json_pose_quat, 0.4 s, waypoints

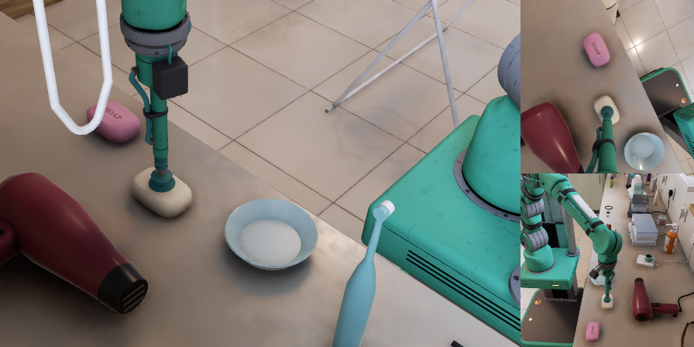R 359 405 841, 0 0 -100, -31 -95 0, 0. Camera -104 814 1425, 45 -59 -67, -75 -66 7
{"arm": {"position": [0.359, 0.405, 0.841], "rotation": [0.002, 0.988, -0.155, -0.002], "gripper": 0.000}}

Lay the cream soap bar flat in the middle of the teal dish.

{"arm": {"position": [0.357, 0.404, 0.842]}}
